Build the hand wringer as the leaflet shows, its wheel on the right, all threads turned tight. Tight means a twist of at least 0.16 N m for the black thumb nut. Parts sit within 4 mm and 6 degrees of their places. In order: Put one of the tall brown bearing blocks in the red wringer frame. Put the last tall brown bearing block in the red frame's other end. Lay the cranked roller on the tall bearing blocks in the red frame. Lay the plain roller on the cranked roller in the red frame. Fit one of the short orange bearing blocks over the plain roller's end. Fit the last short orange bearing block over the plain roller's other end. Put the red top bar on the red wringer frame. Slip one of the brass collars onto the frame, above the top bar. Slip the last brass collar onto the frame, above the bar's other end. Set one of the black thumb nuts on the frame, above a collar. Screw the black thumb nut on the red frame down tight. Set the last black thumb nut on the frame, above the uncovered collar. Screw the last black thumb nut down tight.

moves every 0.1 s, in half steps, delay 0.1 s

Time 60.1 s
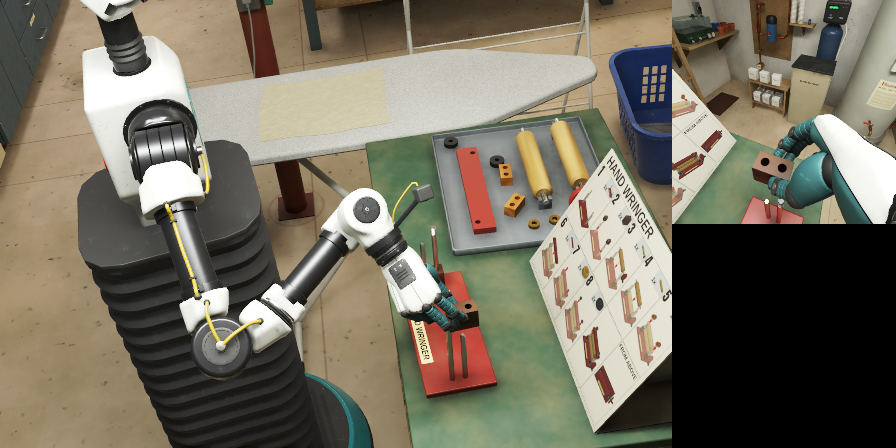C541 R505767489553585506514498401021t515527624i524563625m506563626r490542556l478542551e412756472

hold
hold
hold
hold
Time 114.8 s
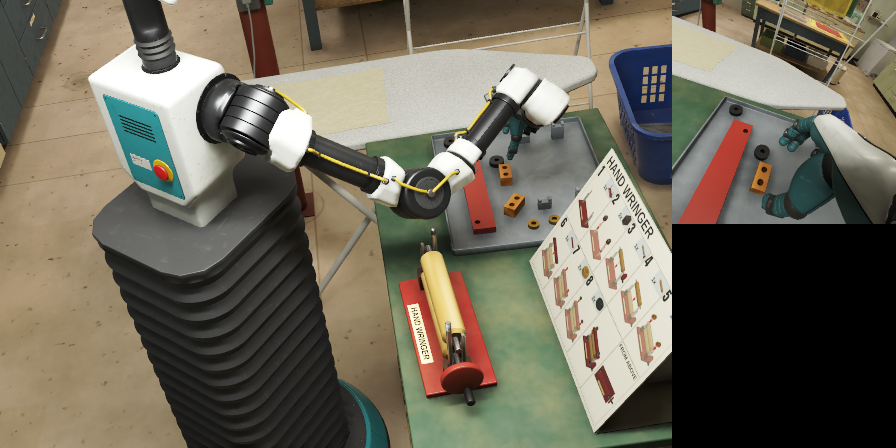C541 R551793630473596510512493599064t515507624i523586625m506586625r490540566l479540559e496758558

R496566513503494503500
R491548508
R489530503
R492514500
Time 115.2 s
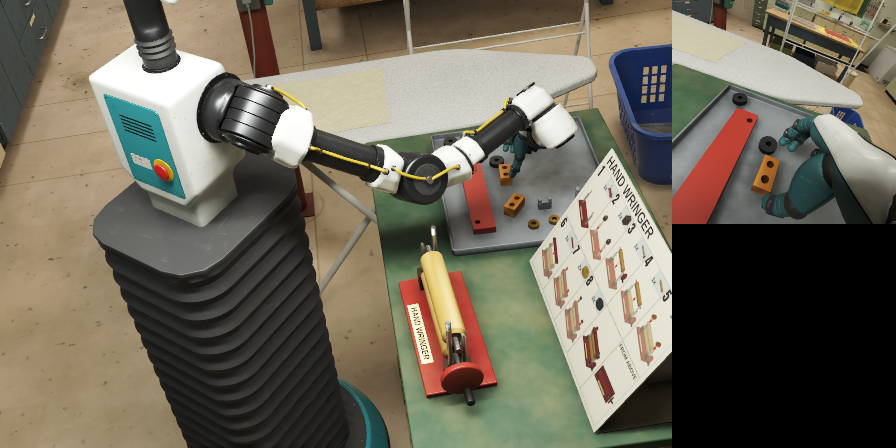C541 R551808633469594511507490599064t515507624i523586625m506586625r490540566l479540559e495758568

hold
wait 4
R496494501
hold
hold
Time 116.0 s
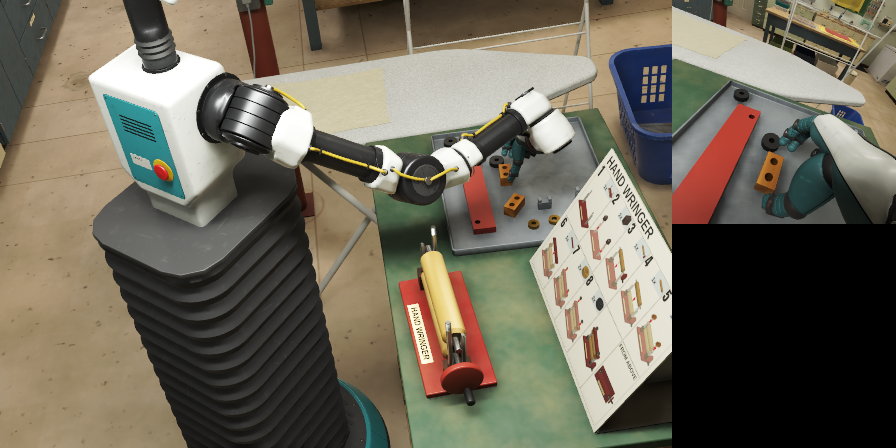C541 R550809633469595511507490599064t515507624i523586625m506586625r490540566l479540559e495758568

hold
R496498499
R496502499501500498500
R494504500
R492506500
R492506500
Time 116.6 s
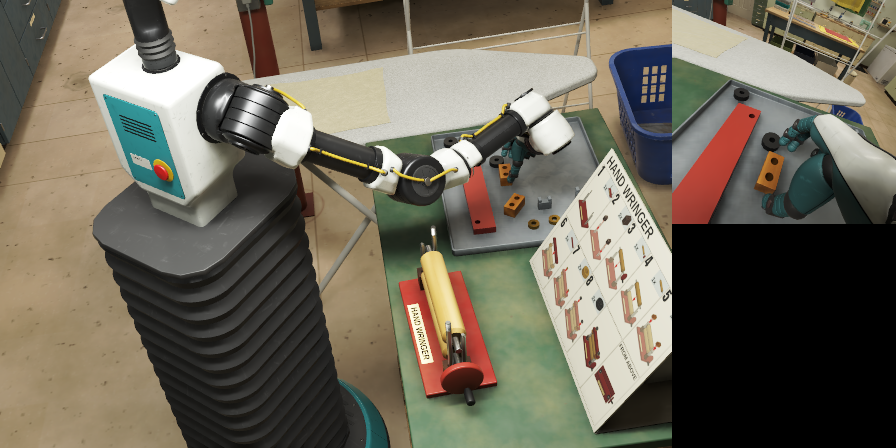C541 R550810633470595512507490599064t515507624i523586625m506586625r490540566l479540559e494759568

R494508500
R494506500
R494506500
R494506500
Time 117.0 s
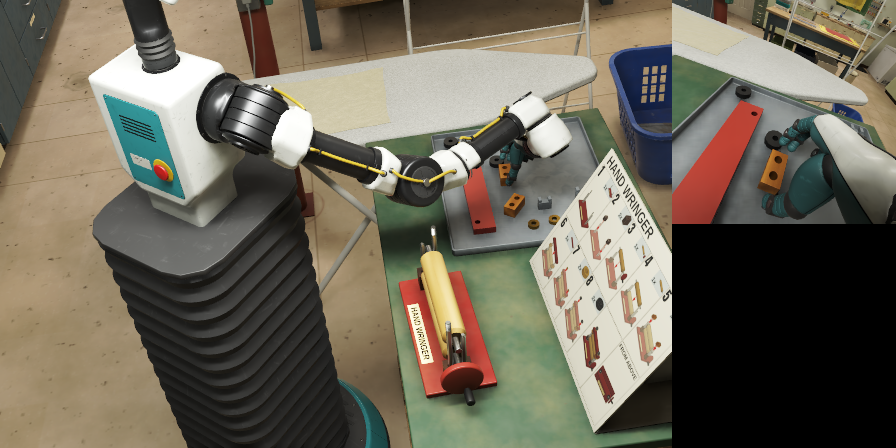C541 R549812634470595512507490599064t515507624i523586625m506586625r490540566l479540559e494760568

R494508500
R494504500
hold
hold
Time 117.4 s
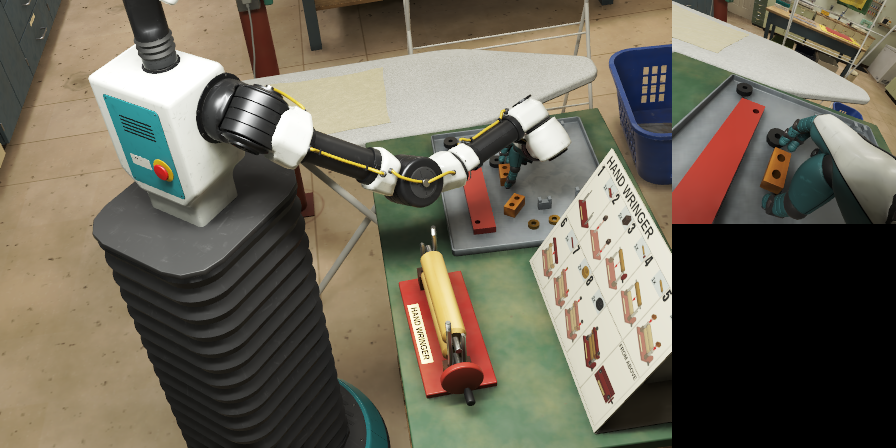C541 R549814634470595512507490599064t515507624i523586625m506586625r490540566l479540559e493760568

hold
Rt500505500i500494500m500495500
hold
Ri500494500m500495500
Rt500504500i500495500m500495500
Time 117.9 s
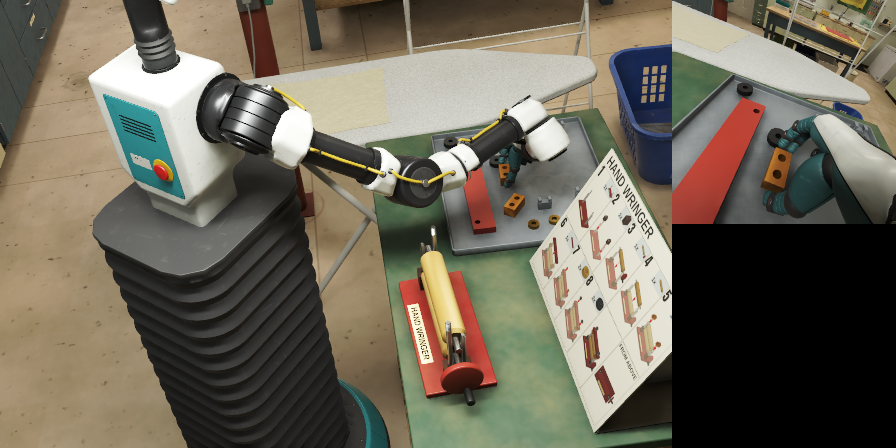C541 R549814634470595512507490599056t515511624i523581625m506582625r490540566l479540559e493760568

Rt500504500i500495500m500495500
Rt500504500i500495500m500495500
Rt500504500i500496500m500495500
Rt500499500i500501500m500498500
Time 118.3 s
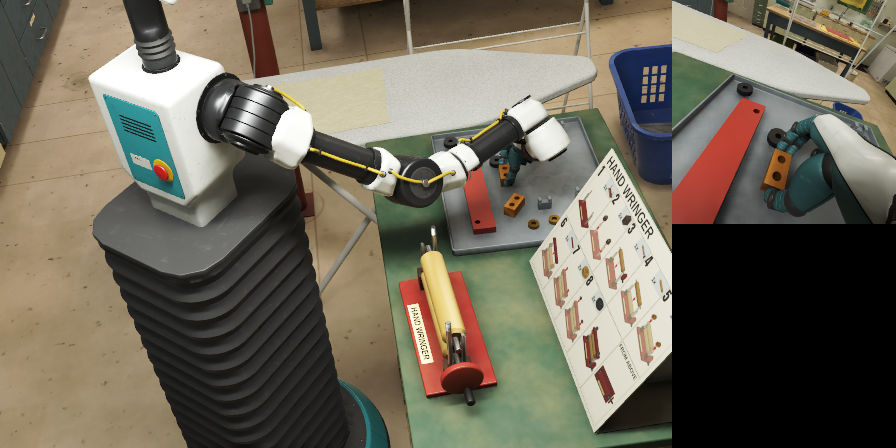C541 R549814634470595512507490599048t515513625i523576625m506576626r490540566l479540559e493760568

Rt501507499i500498500m500497499
Rt501516498i500494499m500494498r500500497l500500498
Rt502522496i499490498m500491497
Rt501520497r500500497l501500497
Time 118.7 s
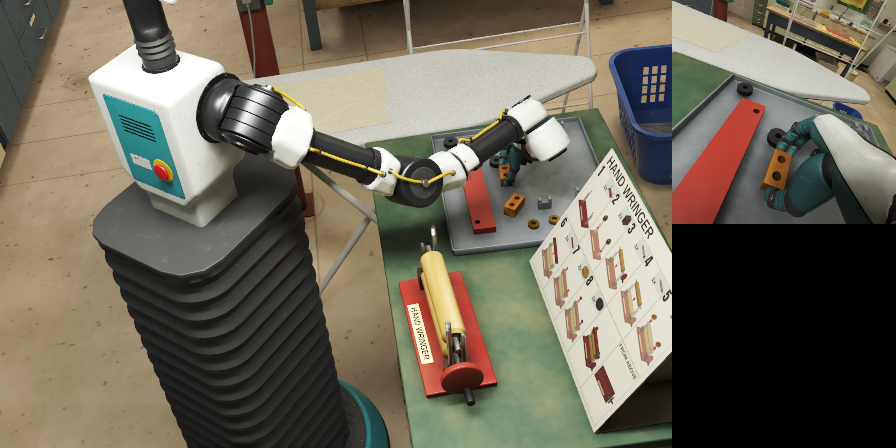C541 R549814634470595512507490599045t515515624i524576625m506576625r490540564l479540558e493760568

R496486501t501521496i499489498m500489497r500500497
R496470501l501501498
R496446501500502500500r500500497l500500498
R496424505501504498500i499490499l500500498
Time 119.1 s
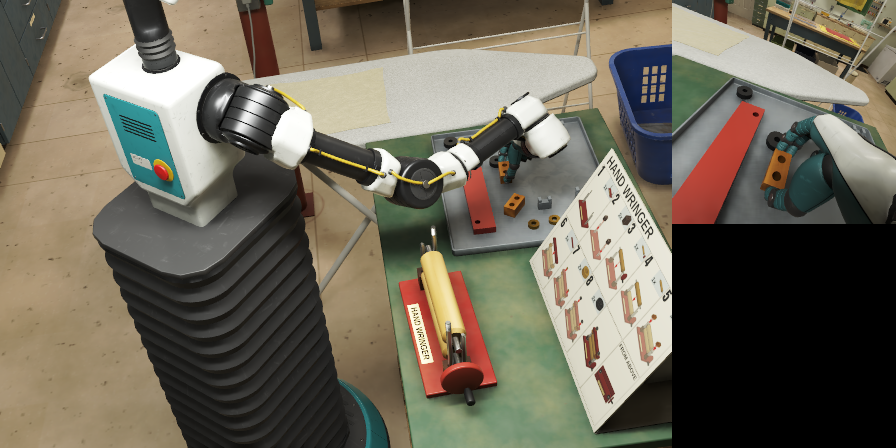C541 R549810634470595512508490599045t515515624i524575625m507575625r490540561l479540555e494760566

R494414515499508498500r500501497l500500498
R489416530495514494500
R486428540492520491500r500501498l500501498
R485444544492522491500
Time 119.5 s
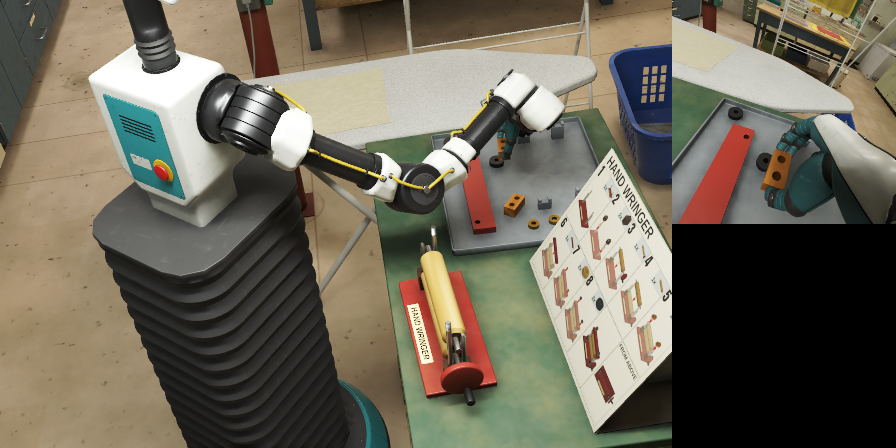C541 R548794639475596511516492598045t515515624i524575625m507575625r490541558l479540553e493761564

R488464534495516494500
R493482517497508497500r500501499l500501499
hold
R499496498500500500500
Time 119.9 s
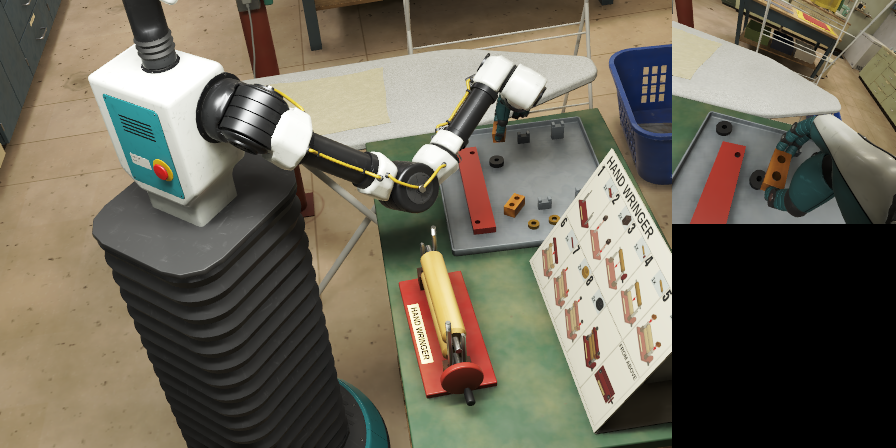C541 R547790643478597510523495597045t515515624i524575625m507575625r490541557l478542551e491763567

Rr499501499
hold
R496496501
hold
R496498501
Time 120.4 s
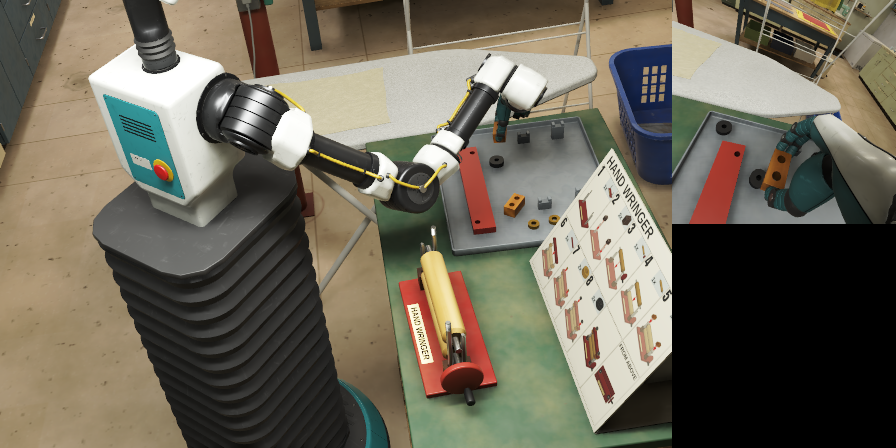C541 R547790643478597511523495597045t515515624i524575625m507575625r490542556l478542551e491763567

R496498501
hold
hold
hold
B499500498
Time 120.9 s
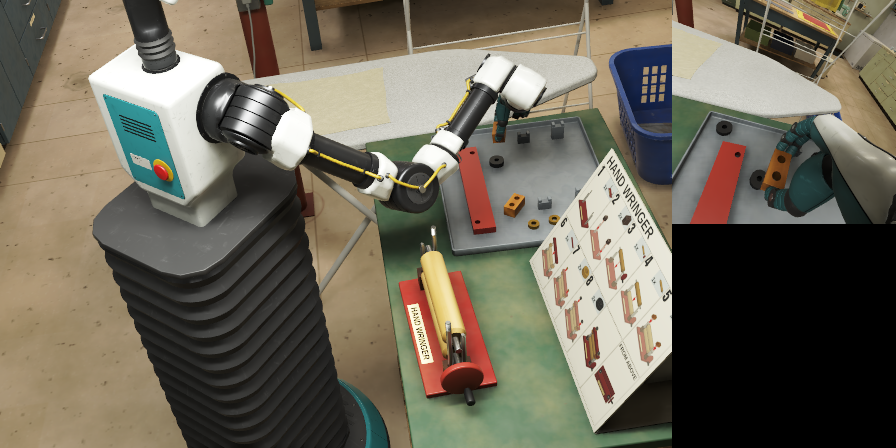C541 R547790643478597511523495597045t515515624i524575625m507575625r490542556l478542551e491763567

B498499491
R496496499 B495498480
B493497469
B490497458
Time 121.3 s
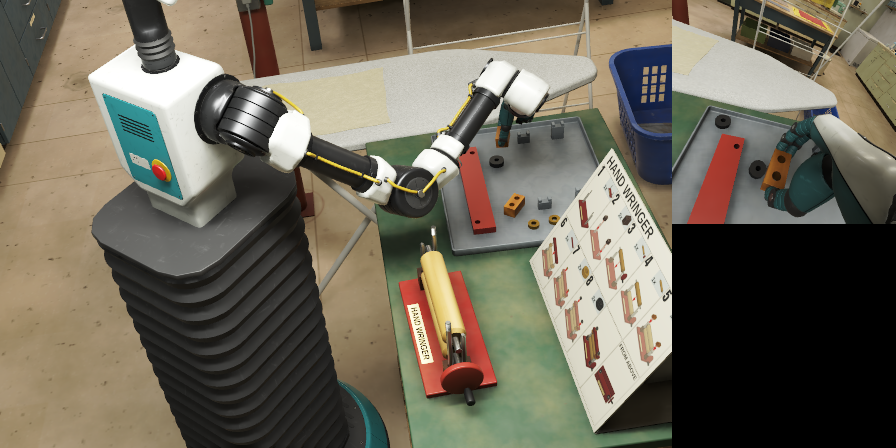C541 R549791634478597512528495596045t515515624i524575625m507575625r490542556l478542551e490763560

B488496450
B485495441
B483494434
B482494428
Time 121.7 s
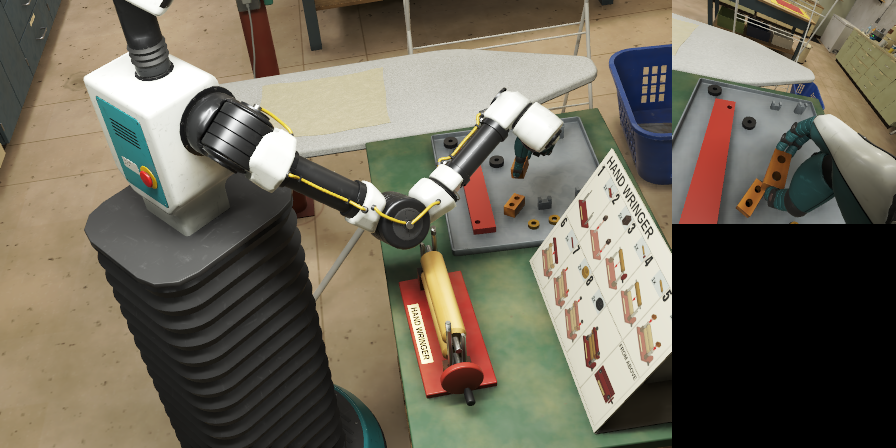C541 R553791606480597515541495591045t515515624i524575625m507575625r490542556l478542551e486763545

B481494423
B481494420
B480494418
B479494416
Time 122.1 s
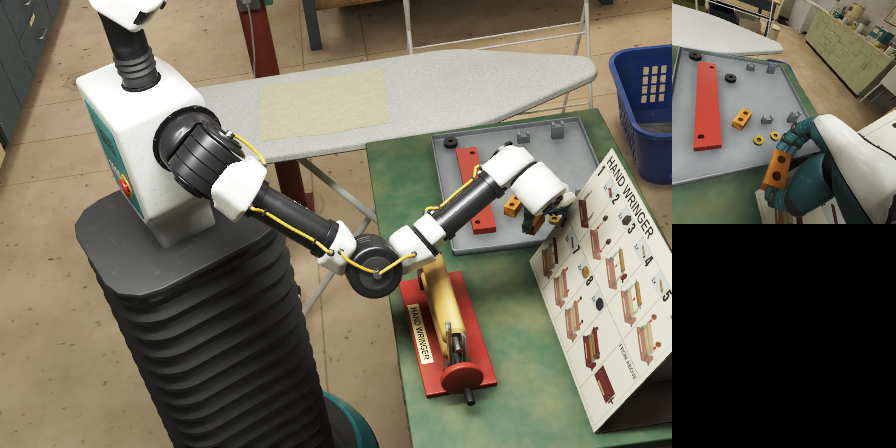C541 R552791561484597519561494579045t515515624i524575625m507575625r490542556l478542551e473763518

B479494417
B481494421
B482494425
B483494431
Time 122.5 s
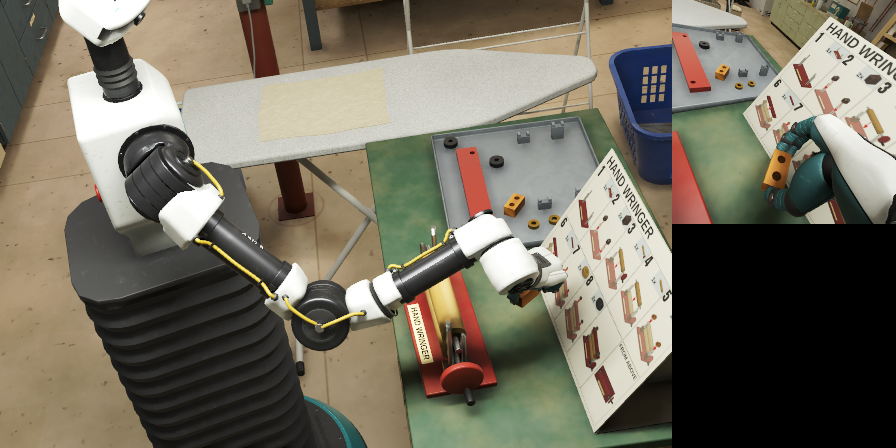C541 R539790515489597522578494563045t515515624i524575625m507575625r490542556l478542551e452763492

B484495438
B486496444
B489496453
B491497462
